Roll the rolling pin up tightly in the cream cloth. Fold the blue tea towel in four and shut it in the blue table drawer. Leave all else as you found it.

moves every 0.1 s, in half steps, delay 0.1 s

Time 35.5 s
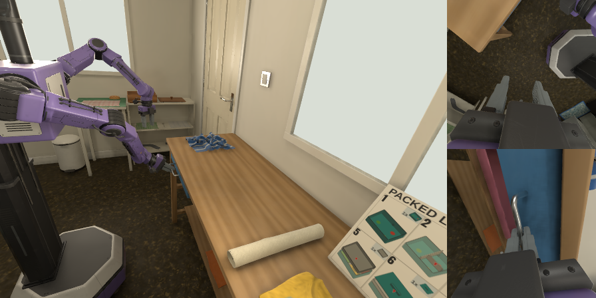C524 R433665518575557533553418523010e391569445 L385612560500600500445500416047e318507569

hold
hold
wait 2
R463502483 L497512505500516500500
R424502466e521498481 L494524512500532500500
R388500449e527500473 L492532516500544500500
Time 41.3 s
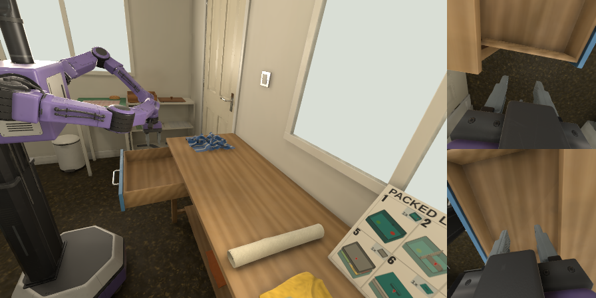C524 R407624517501600500591499540049e406561434 L383624566500600500408501460050e318518576

L508504504498500501500 B548500502
B557500502
B562500501
B565500501
B564500501
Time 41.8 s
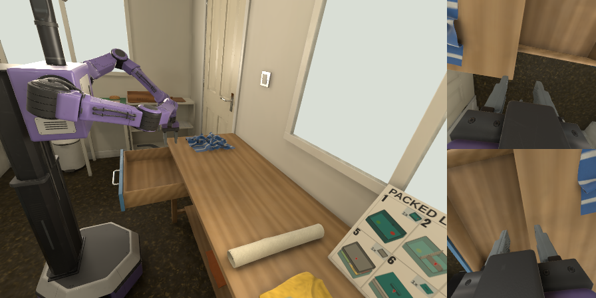C524 R431624528500600500591500540049e430561445 L407624577500600500408500460050e341518586

B560500501
B553500500
B544500500
B533500500
B520500500
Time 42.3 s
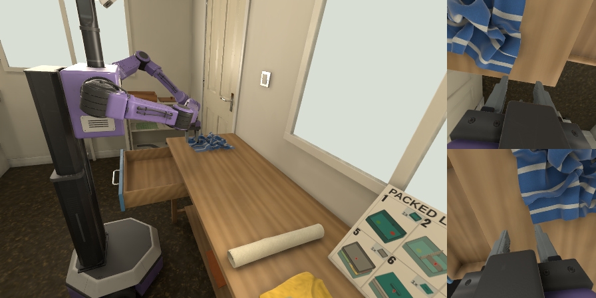C524 R459625541500600500591500541049e457561457 L435625590500600500409500460050e368518598

hold
hold
hold
hold
L503502500
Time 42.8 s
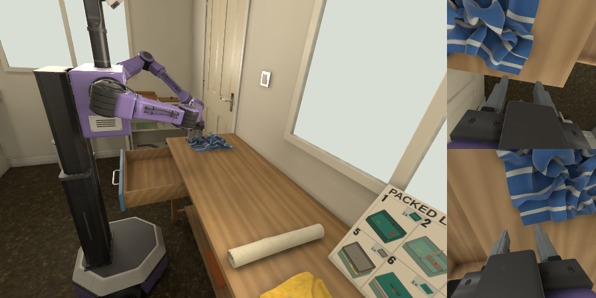C524 R462624543500600500591500541049e462561459 L438624592500600500409500459050e373518601

hold
hold
hold
R504528499502492499500 L506528498500514497500
R513556500503486495500 L515556496502526496500
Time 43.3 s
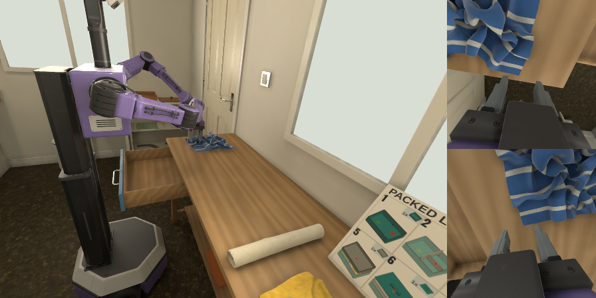C524 R463624542500600500591500541049e462561459 L439624592500600500409500460050e373518600

R514578502503484495500e486538498 L517576496503532495500
R512578503503486495500e483538501 L517578496502526493500
R506572501e483536504 L510570497501516494500
R503560500e483528504 L503562498500508497500
R506542501502498499500 L506542501
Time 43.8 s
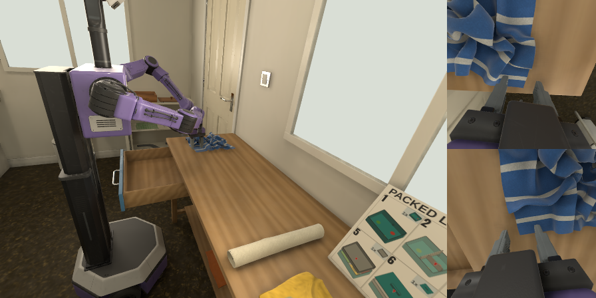C524 R465637543503600501587497549049e459567459 L442637591503600501403503475050e379525600

R509522505 L511522501
R513508507 L515508503
R517508509500500500488 L519508505499500498486
R522508511 L523508507
R523508513500500500475 L523508507500500500488
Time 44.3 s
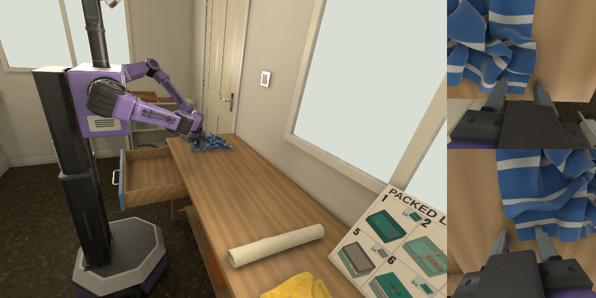C524 R465642543503600502587497550050e457569461 L443641591503600501403503477037e382528599

R520508512 L521508507502500499500
R515508509500500500490 L517508505500500500490
R515508506500502500490 L514508504
R512508506500500500493 L511508504500500500493
R511508504500500500493 L508508504500500500493
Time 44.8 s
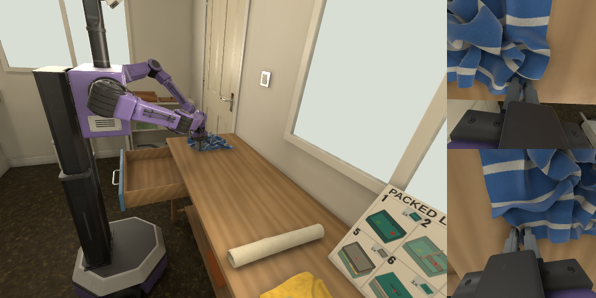C524 R469642545503600502587496550014e456568463 L447641592504600501403504477013e385529599

R507508505500500500495 L508508504
R505508503
hold
hold
hold
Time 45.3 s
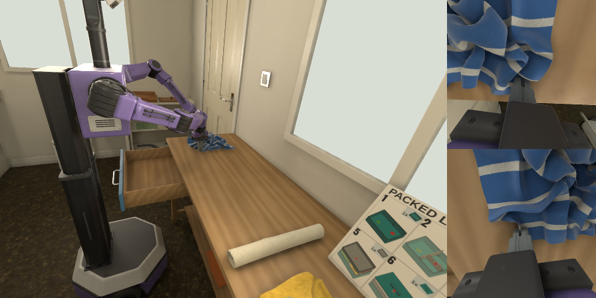C524 R470641546503600502587496550003e455568464 L448641592504600501403504477005e385529598

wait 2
R512468480500506503500 L506470498497488502500
R520428458498514504500e549476446 L511430491497478505500e486462498
R528392439497516505500e565460428 L520392484497472505495e486444496
R529378428497516505500e563452424 L523376474499474506500e487438490
R537374424e555448425 L527376466501482504500
R544378424498508504500 L533380461500488503500
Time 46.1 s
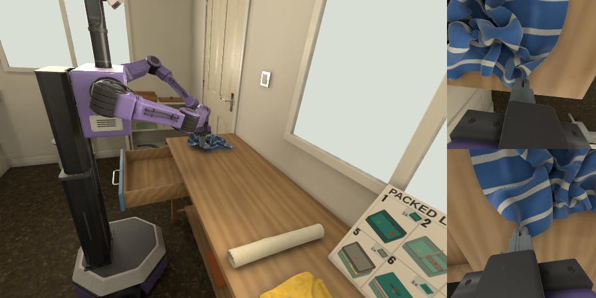C524 R474628538502600501590498543003e464563454 L450628590502600500406502465003e383522598

R551382426 L539386459
R555386425e536440430 L542386456
R554384423e529442431 L542386453
R554384423e523442433 L541386452
R554384423e518440437 L541386452
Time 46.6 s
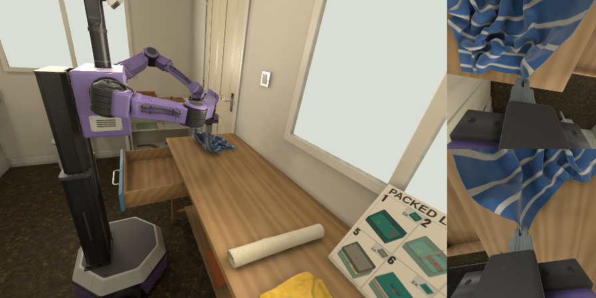C524 R484605523500600501592499540003e473551439 L458605582501600500408501460003e384510593

R554386423e514442440 L542388453
R555384425e509440444 L542388456e512470473
R555384428e506440449 L542388456e518464462
R554384433e500438459 L542390459e520466458
R552382440e496436470 L542386463e523462451
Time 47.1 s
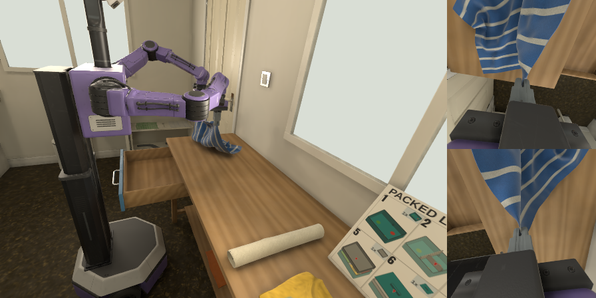C524 R495582508500600501592500540003e476540427 L466582573500600500408500460003e387502586

R550382450e495436484 L542386469e524470453
R547384460e491436495 L541386478e525474454
R544384472e488436510 L540386483e528480455
R543384481e485434522 L540386489
R543382486 L541384493
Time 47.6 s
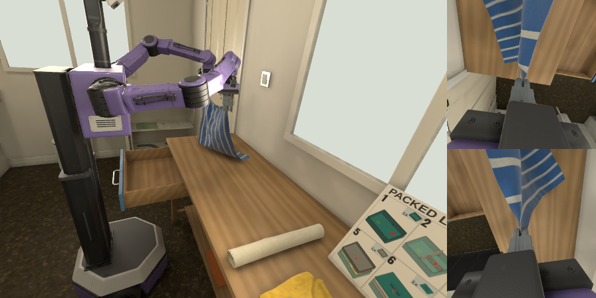C524 R505558498500600501592500540003e474527423 L475558567500600500408500460003e392496576

R542382489499500498500 L540384496
R542382492e463412553 L540382496
R539390492e458416559 L537390496
R528418493e465438546 L527420496
R515454496e478468527 L514458499
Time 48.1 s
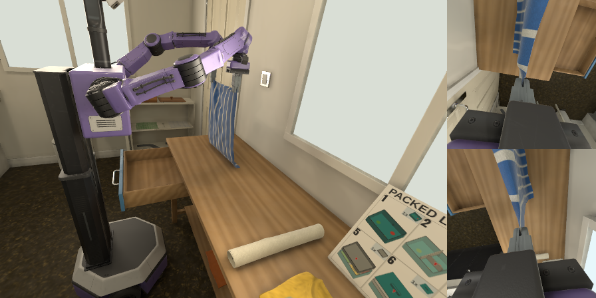C524 R514535496499600500592501540003e469511433 L483534566500600500408500460003e400495565

Re490488510
hold
hold
hold
hold
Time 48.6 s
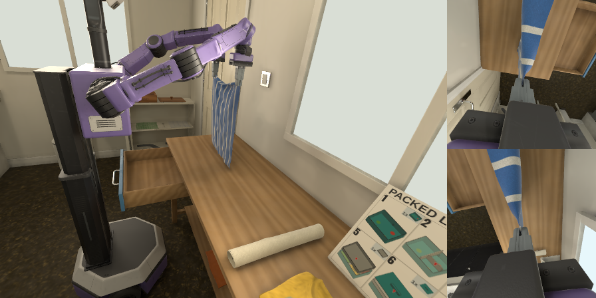C524 R515529496500600500592500540003e466507436 L485529566500600500408500460003e404496561

hold
hold
hold
hold
R472524487 L471524490
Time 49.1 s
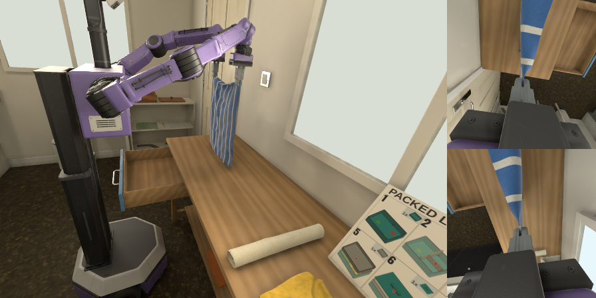C524 R515529496500600500592500540003e466507436 L485529566500600500408500460003e404496561

R442548475 L442550475
R415570461 L414570463
R401576456e516532379 L401576456e402464566
R397580454e511538392 L397578454e409476560
R398582456e505538404 L398580456e419486552
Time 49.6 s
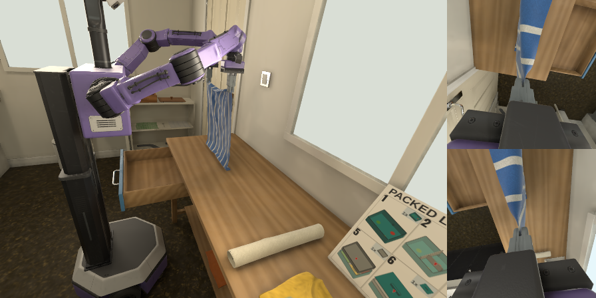C524 R505538491501600500592499540003e469510419 L474539561501600501408501460003e391490569

R401584456e500538413 L401582456e427492543
R401584456 L402582458e433496538
R400582455 L401582456e439500533
R400582455 L398582456e445504531
R400582455 L398582456
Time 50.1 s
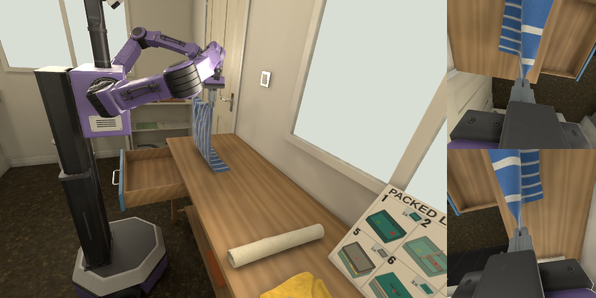C524 R485555482501600500592499540003e469518401 L454555552501600500408501460003e375488579

R401584456 L399582457
R399584457 L402582458
R399584457 L401580456
R401582456e486538457 L401580456e473508514
R404578457 L405578458e480508513
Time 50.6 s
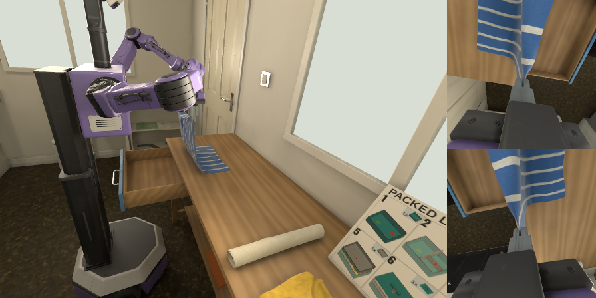C524 R465572474501600500592499540003e466524390 L434572544501600500408501460003e366488583

R428558468 L429558469
L459532481
R485512494
hold
hold
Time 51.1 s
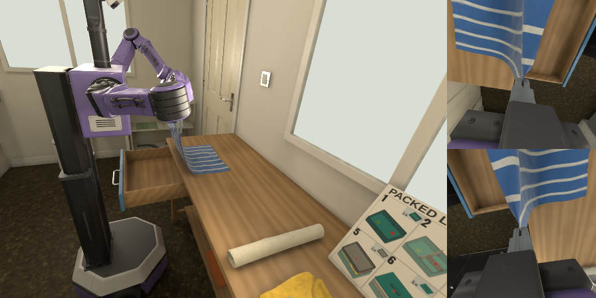C524 R452583468500600500592500540003e465529385 L421583538501600500408501460003e363489585

hold
hold
hold
hold
hold
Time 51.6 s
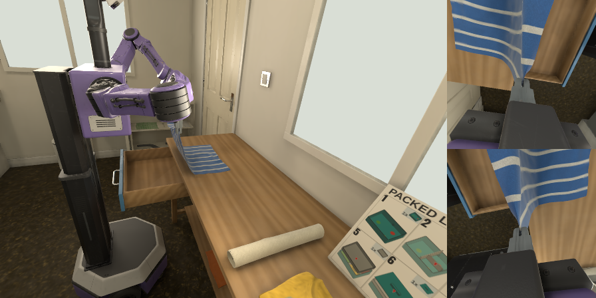C524 R452583468500600500592500540003e465529385 L421583538500600500408500460003e363489585

hold
hold
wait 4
R529530510 L530530512
R559558522 L560560524
R585580532500500503500 L587580535500500503500
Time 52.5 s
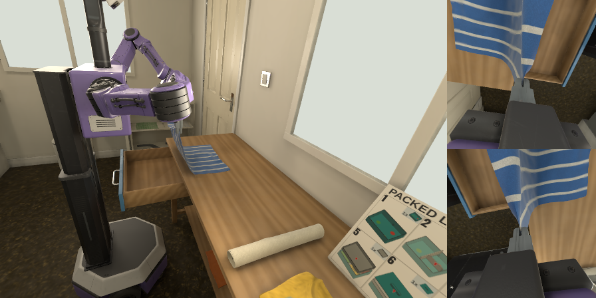C524 R452584468500600500592500540003e465529385 L422584538501600500408501460003e364489585

R600584538500500503500e522546534 L601584540e599548503
R604578540498500504500e524544540 L606578543498500504500
R605572542497500505500e526538551 L607570545497500505500
R605566542498500507500e525534557 L609566543495500507500
R608568542496500508500e522536562 L609566543496500508500
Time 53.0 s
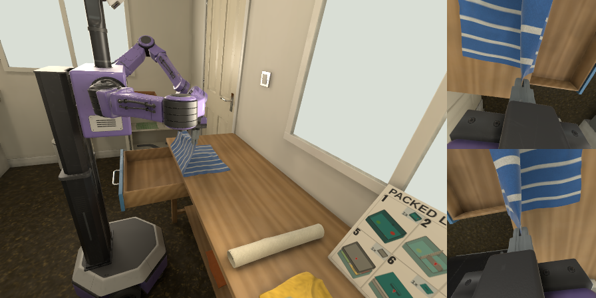C524 R471599475497600498592504540003e470537393 L441599546497600499408497460003e384499585

R608570542497500510500e521542568 L609572543496500508500
R605576542496500508500 L608576542496500508500
R601582540498500507500 L604582540495500507500
R595584539498500507500 L598584539497500505500
R590586536 L591586537497500505500
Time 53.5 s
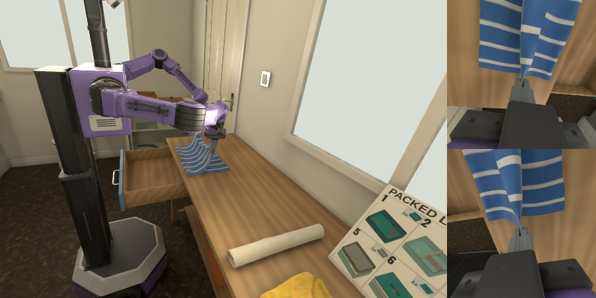C524 R493614484490599495591511540003e474545407 L463614554489599496409489461003e402515581

R583586533498500504500e500552587 L586586534
R571582528e495552581 L572582529497500502500
R557578523498500501500e489550573 L559578522
R543572519 L545572518500500500500
R532566515 L533566512
